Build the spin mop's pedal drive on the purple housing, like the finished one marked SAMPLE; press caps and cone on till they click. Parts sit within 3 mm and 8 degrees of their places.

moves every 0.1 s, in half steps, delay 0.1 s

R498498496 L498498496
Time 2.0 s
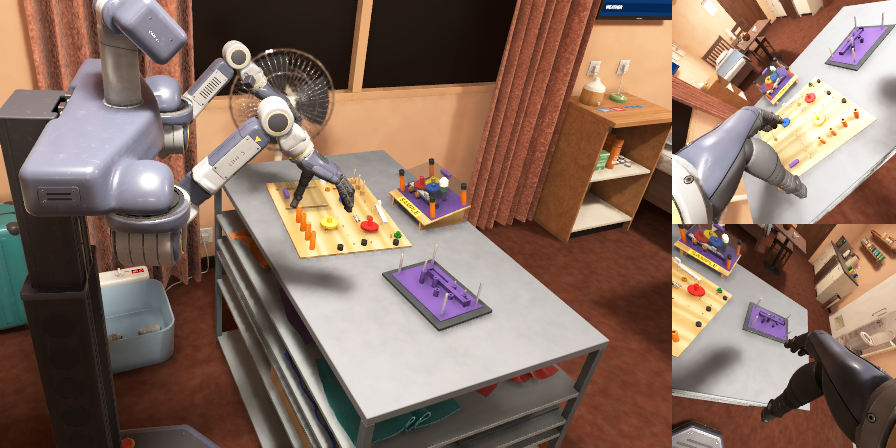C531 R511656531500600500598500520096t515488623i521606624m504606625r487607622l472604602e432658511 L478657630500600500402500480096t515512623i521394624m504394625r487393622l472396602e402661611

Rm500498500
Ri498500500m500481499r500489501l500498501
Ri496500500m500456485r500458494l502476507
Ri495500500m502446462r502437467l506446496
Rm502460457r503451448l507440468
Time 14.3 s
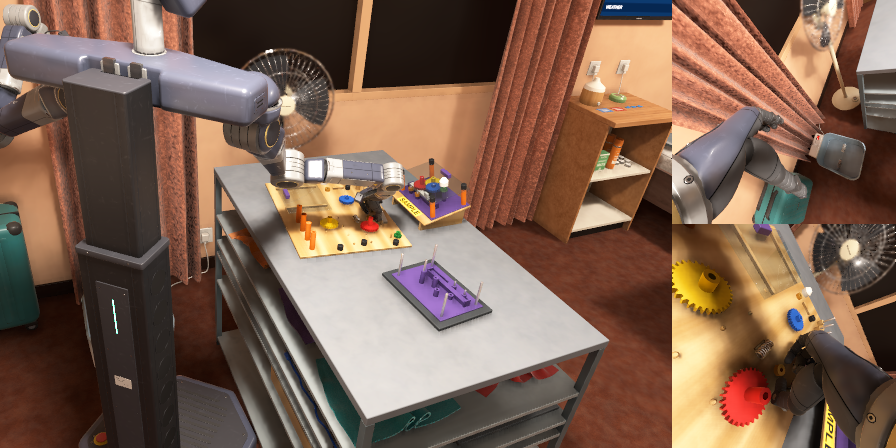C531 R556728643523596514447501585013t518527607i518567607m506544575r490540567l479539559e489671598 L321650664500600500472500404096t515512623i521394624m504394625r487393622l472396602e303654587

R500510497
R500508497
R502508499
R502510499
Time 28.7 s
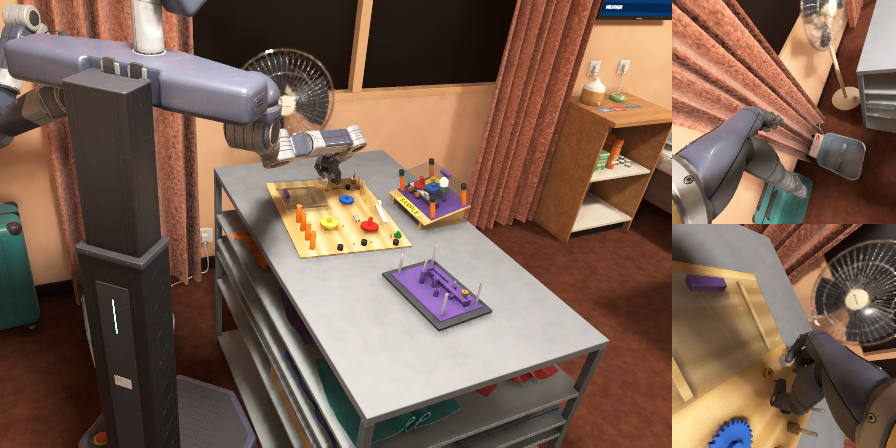C531 R521720685518597519428500569016t518525606i517569608m506544574r490540566l479539560e479661608 L321650664500600500472500404096t515512623i521394624m504394625r487393622l472396602e303654587

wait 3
R504498495
hold
R503500498
hold
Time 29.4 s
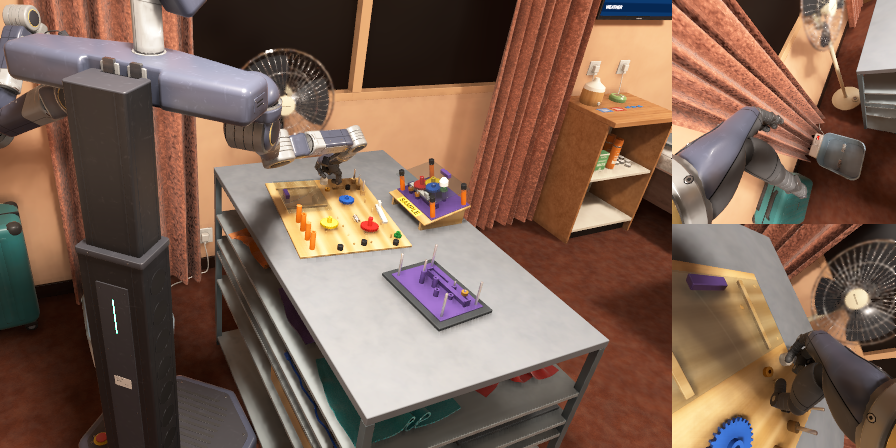C531 R521720685518597519428500569016t518525606i517569608m506544574r490540566l479539560e480661608 L321650664500600500472500404096t515512623i521394624m504394625r487393622l472396602e303654587

hold
R500522497
R500546497
R502548496
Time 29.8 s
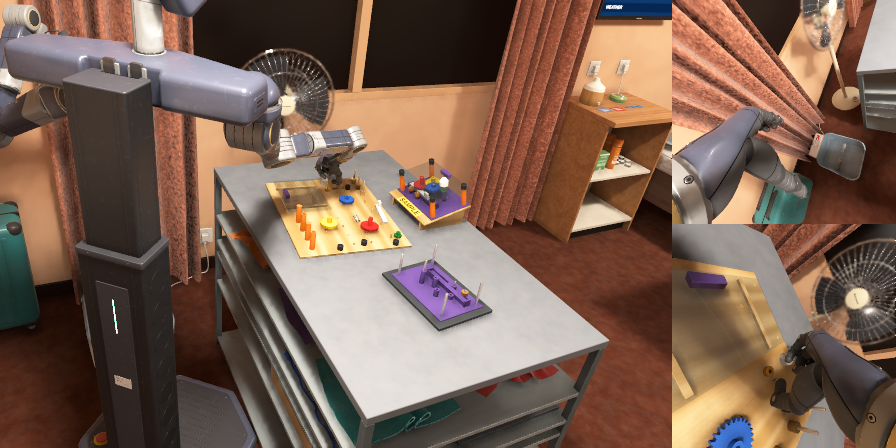C531 R521724685518597519428500569016t518525606i517569608m506544574r490540566l479539560e481662607 L321650664500600500472500404096t515512623i521394624m504394625r487393622l472396602e303654587

R503534498
R500518497
hold
hold
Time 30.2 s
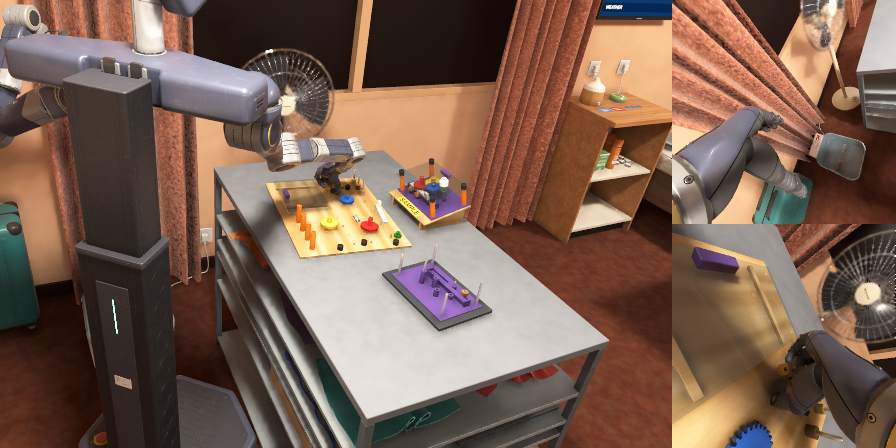C531 R522730685517597519428500569016t518525606i517569607m506544574r490540566l479539560e483662606 L321650664500600500472500404096t515512623i521394624m504394625r487393622l472396602e303654587

hold
Rt500504500i500496500
Rt500505500i500495500
hold
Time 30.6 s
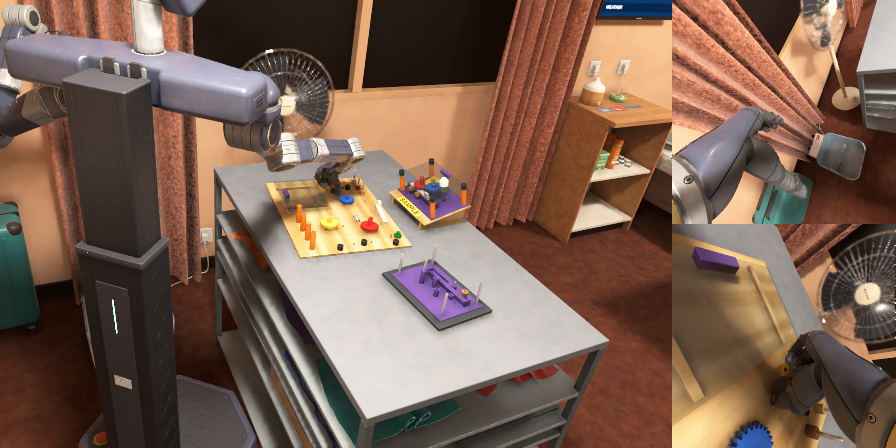C531 R522730685517597519428499569012t517528606i517566607m506544574r490540566l479539560e483662606 L321650664500600500472500404096t515512623i521394624m504394625r487393622l472396602e303654587

Ri500496501
Ri500496501
Rt500501500i500496501
Rt500503500i500495501
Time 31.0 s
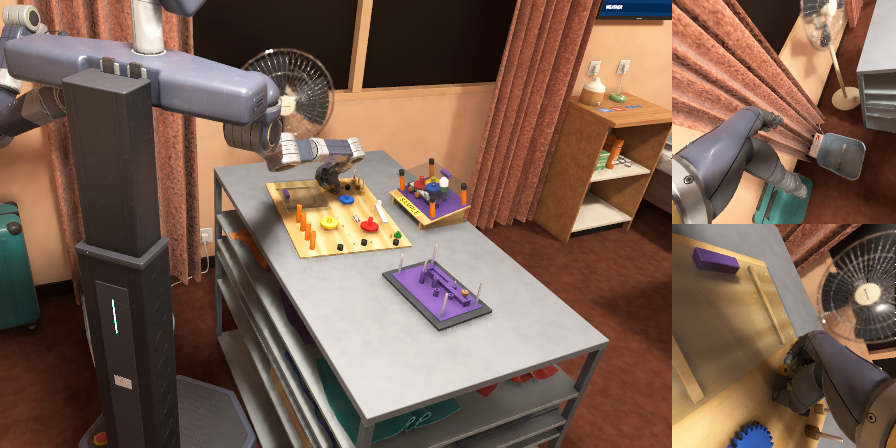C531 R521730685517597519428499569007t517531607i518561608m507544574r490540566l479539560e483662606 L321650664500600500472500404096t515512623i521394624m504394625r487393622l472396602e303654587

Ri500498501
Rt500500499i500499499
Rt501503498i501497498m500500498r500501498l500500498
Rt501504498i501496498m500500497r500500497
Ri501495499m500500497r500500497l501500497
Rm500500497r500500497
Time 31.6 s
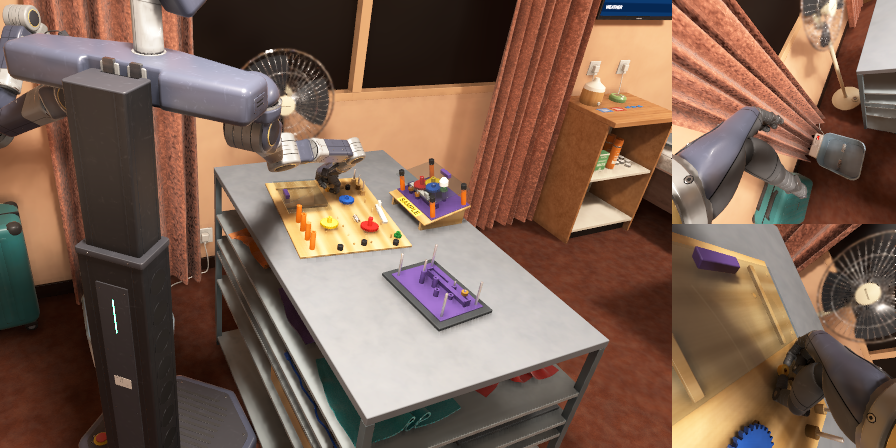C531 R522730685517597519428500569005t518532606i518561607m507544572r490540564l479539558e483662606 L321650664500600500472500404096t515512623i521394624m504394625r487393622l472396602e303654587

Rt500504499m500500497r500500497l501501497
Rt500505498m500500497r500500497
R502498496
R505474489500502500500m500500497r500500497l500500498
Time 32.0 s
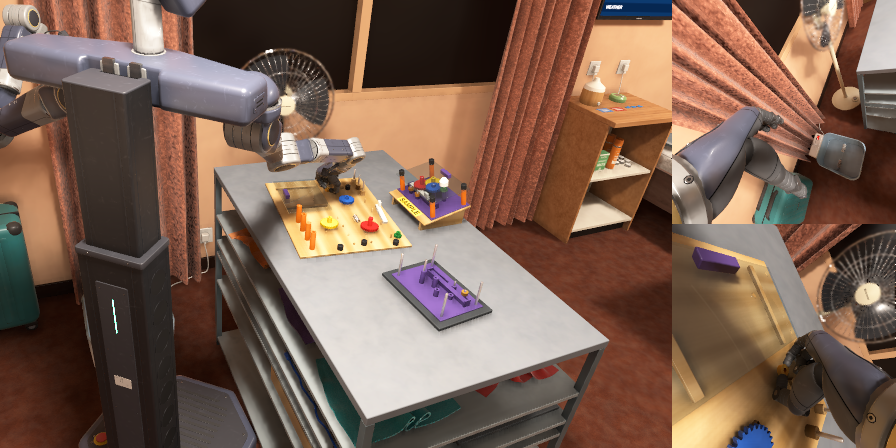C531 R522730685517597519428500569005t518532606i518561607m507544568r490540560l479540554e483662606 L321650664500600500472500404096t515512623i521394624m504394625r487393622l472396602e303654587

R513448478500506500500e469498508
R530448450500518500500i500495498m500500497r500501498l500500498
R548466423500528500500
R557480409500534500500m500501498r499501499l500501499
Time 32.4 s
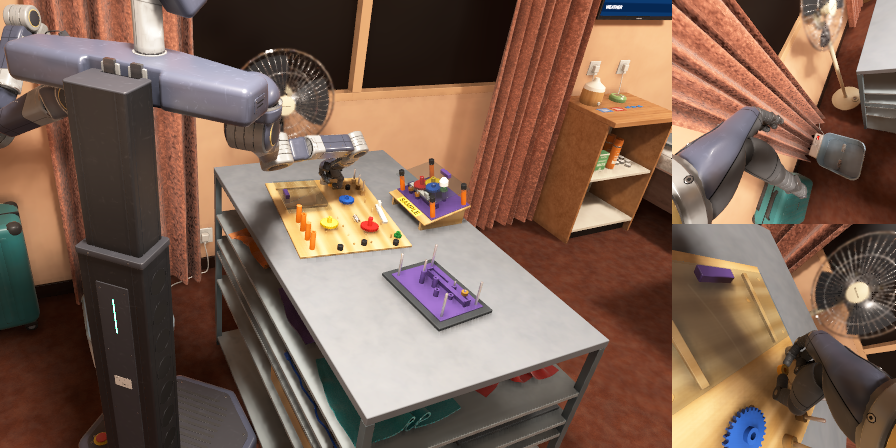C531 R526721678519597517435500576005t518533606i518561608m507544565r491541558l479540552e475666606 L321650664500600500472500404096t515512623i521394624m504394625r487393622l472396602e303654587

R562484405498536501500
R563488407498536501500m500501499r499501499e491518484
R561488408500534500500e496514488
R561488408499534498500i501494497r500501499l500501499e499512488
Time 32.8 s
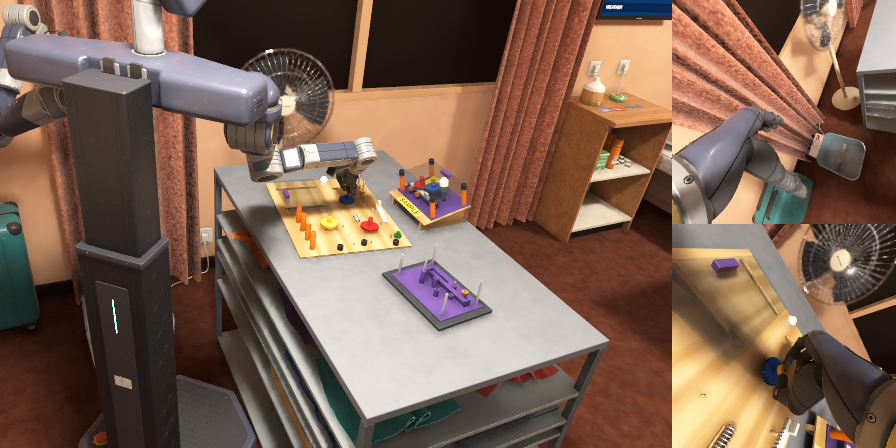C531 R540718658523597512457499590005t518533606i518561608m507545563r490541557l479541552e472670602 L321650664500600500472500404096t515512623i521394624m504394625r487393622l472396602e303654587

R560488406498536501500e507512490
R560486406498536501500e511508492
R561486408500536500500t500503499i501495498r500501500e515506494
R561486408500534500500t500501500i501497499m500500501l500500501e522502496
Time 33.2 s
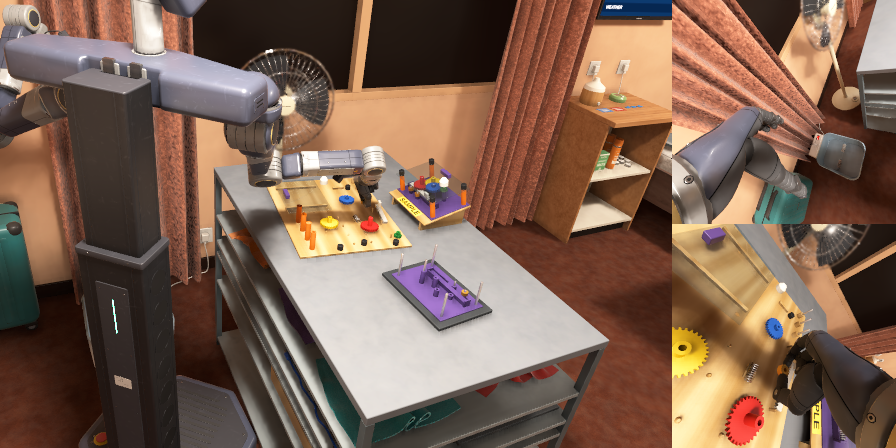C531 R553715638525597505482500598005t518533606i518560608m507545563r490542556l478542551e474673600 L321650664500600500472500404096t515512623i521394624m504394625r487393622l472396602e303654587

R561488408498534501500m500499502r500500502l501499502e528500497
R561488408497536500500m500499503r500499503l501499503e530498498
R561488408499536498500i500497498m500499503r500499503e533496498
R561486408500536500500e538494497
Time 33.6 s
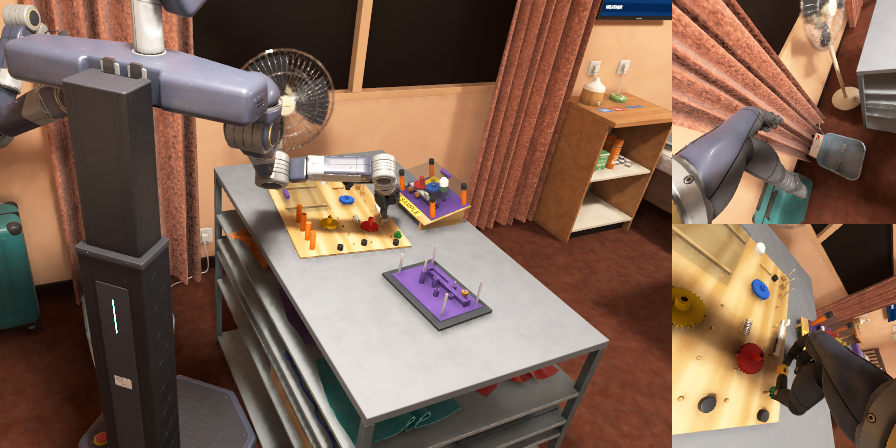C531 R566712618526597498509500600005t518532607i519561608m507544566r490542559l479541553e481672599 L321650664500600500472500404096t515512623i521394624m504394625r487393622l472396602e303654587

R561486408500534500500e545492497
R561486408500534500500e546490496
R561488408500536500500e550488493
R561486408499536498500e551484492
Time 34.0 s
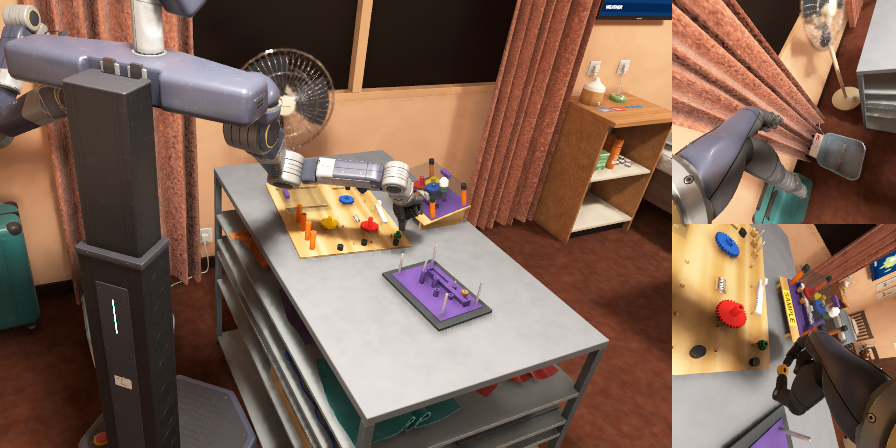C531 R579709598524597492535500594005t518532607i518561608m507544567r490542560l479541554e492670598 L321650664500600500472500404096t515512623i521394624m504394625r487393622l472396602e303654587

R561486408499534498500
R560490409500534500500
R560496409500536500500
R561506408499536498500m500500501l500499501e552484477
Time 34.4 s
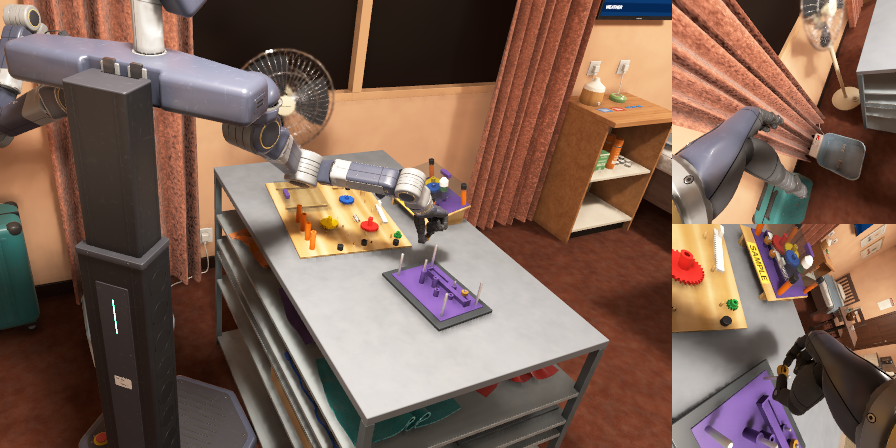C531 R592707578521597485558500581005t518532607i518561608m507544567r490542560l479541554e504667594 L321650664500600500472500404096t515512623i521394624m504394625r487393622l472396602e303654587

R560516409499534498500t500503499e553484474
R554528415500532500500t500503498i501496498m500500499r500500499l500500499
R549536424500528500500t500504498i501495498m500501498r500501498
R532542452499518498500m500500497l501501498
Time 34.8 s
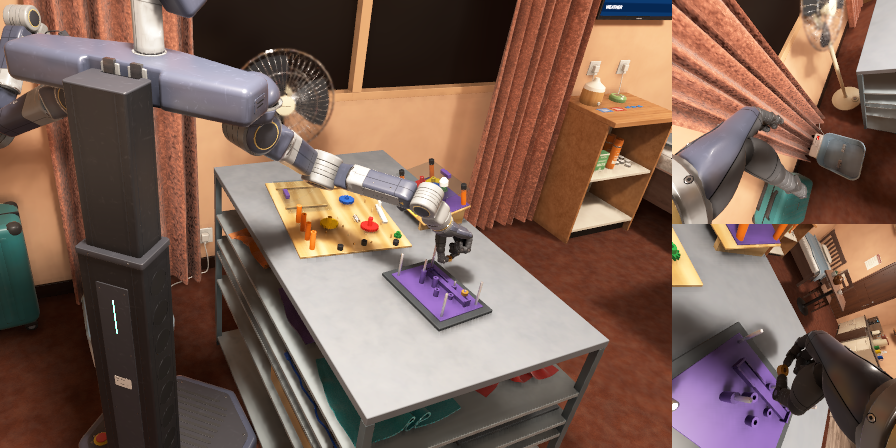C531 R605712559516597481577500564005t518532606i518560607m507544567r490542559l478540554e515664587 L321650664500600500472500404096t515512623i521394624m504394625r487393622l472396602e303654587

R513544478499508498500m500500497r500501498
R502530496m500501498r500501498l500501498
Rt500502499i501496498m500501499
Rt499501500i500498499m500500501r500500501l500500501
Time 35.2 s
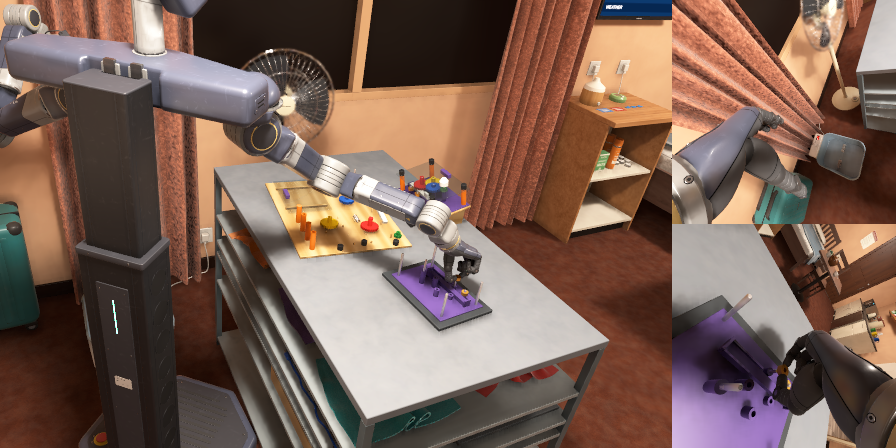C531 R608719554515597479580500560005t518532606i518560608m507545564r490543557l478541552e516666584 L321650664500600500472500404096t515512623i521394624m504394625r487393622l472396602e303654587

Rm500499503r500499502
Rm500499503r500499503l501499502
Rt500501499m500500503l501499502
hold
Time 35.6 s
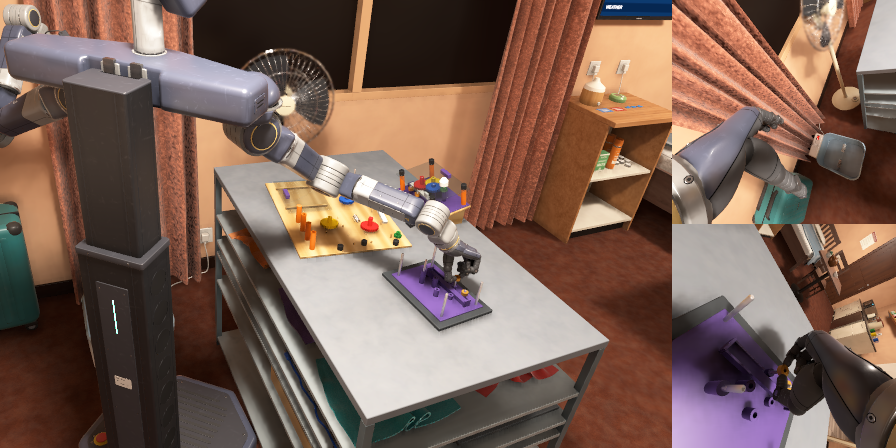C531 R608719554515597479580500560005t517532607i518561608m507544566r490542559l479541553e515666584 L321650664500600500472500404096t515512623i521394624m504394625r487393622l472396602e303654587

hold
hold
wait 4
R498502497
R498506497
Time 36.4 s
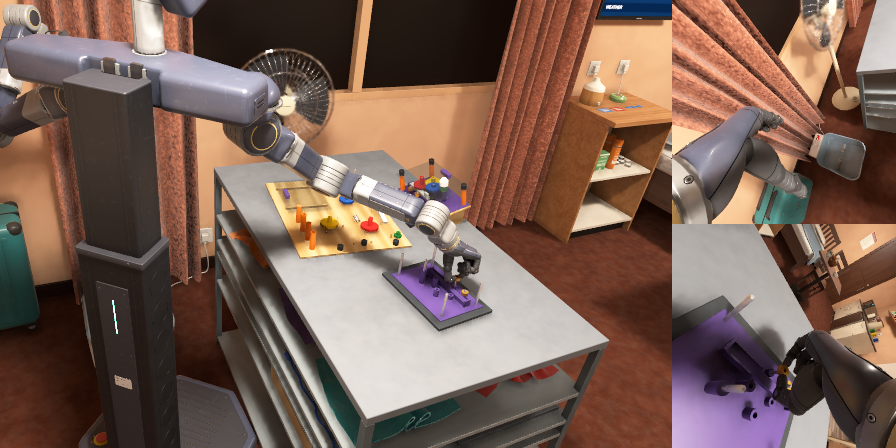C531 R608719554515597479580500560005t518532607i518561608m507544568r490542560l479540554e515666584 L321650664500600500472500404096t515512623i521394624m504394625r487393622l472396602e303654587

R498508497
R499510498
R499510498
R499510498
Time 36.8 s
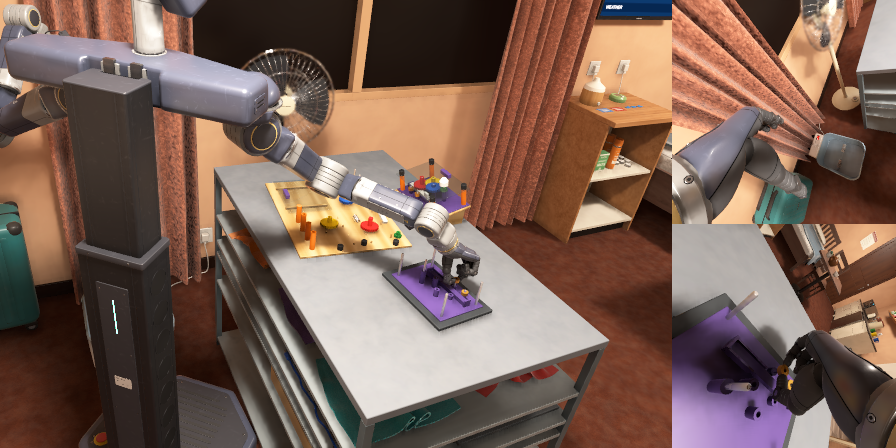C531 R607722554515597479580500560005t518532607i518561608m507544568r490542560l479540554e515667584 L321650664500600500472500404096t515512623i521394624m504394625r487393622l472396602e303654587

hold
hold
hold
R500506497e501496502
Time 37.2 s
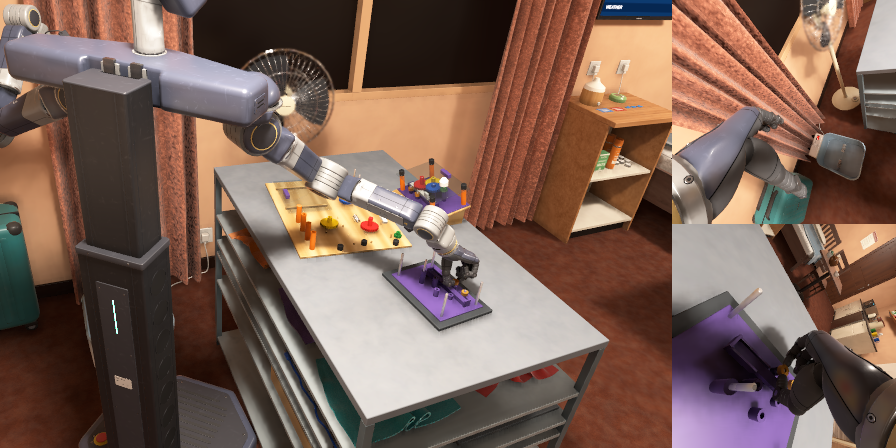C531 R607722554515597479580500560005t518532607i518561608m507544568r490542560l479540554e515668584 L321650664500600500472500404096t515512623i521394624m504394625r487393622l472396602e303654587

R500512497e501498502
R500510500
hold
hold
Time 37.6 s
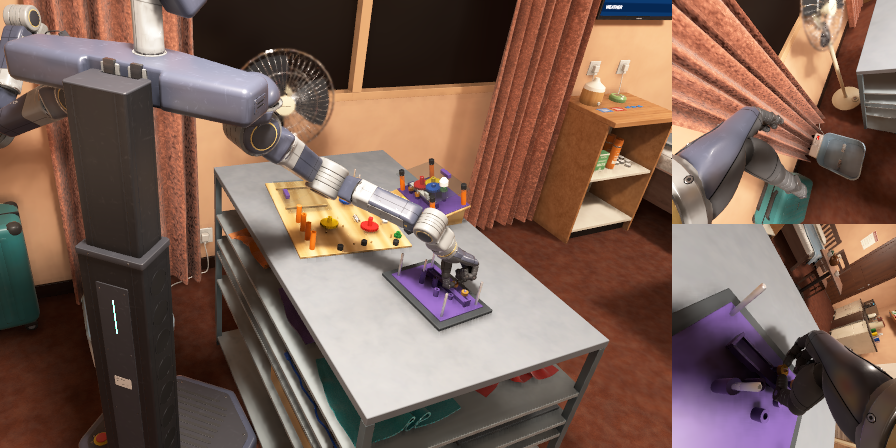C531 R607724554515597479580500560005t518532606i518561608m507544568r490542560l479540554e515667584 L321650664500600500472500404096t515512623i521394624m504394625r487393622l472396602e303654587

R499498498
hold
Ri500499500
Rt500499500i500501500
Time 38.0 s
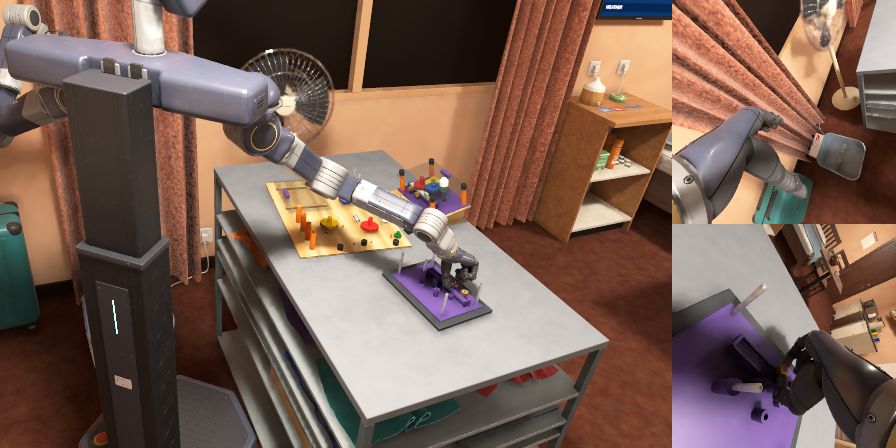C531 R607724554515597479580500560005t518532606i518561608m507544568r490542560l479540554e515667584 L321650664500600500472500404096t515512623i521394624m504394625r487393622l472396602e303654587

Rt500497501i500502500
Rt500496501i500503500
Rt500496500i500504500
Rt500498499m500499502r500500502l500500502
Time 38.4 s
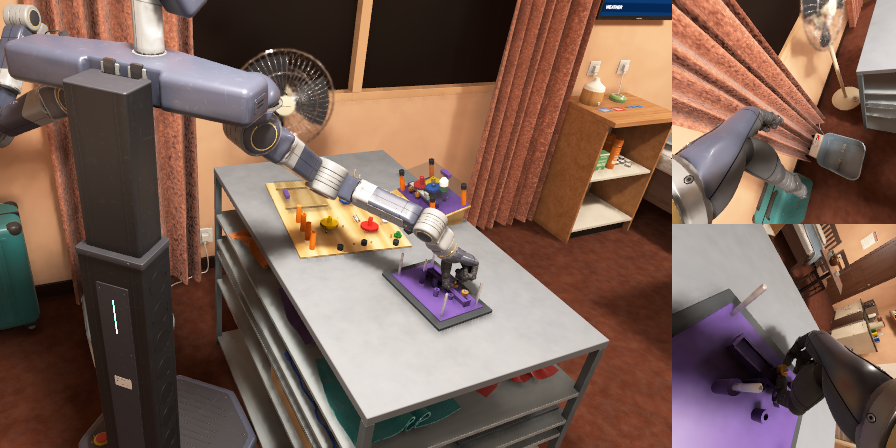C531 R607724554515597479580500560011t518528607i518564608m507544568r490542560l479540554e515667584 L321650664500600500472500404096t515512623i521394624m504394625r487393622l472396602e303654587

Rm500499504l500499503
Rm500500505l500499504
Rr500500502
Rm500500502
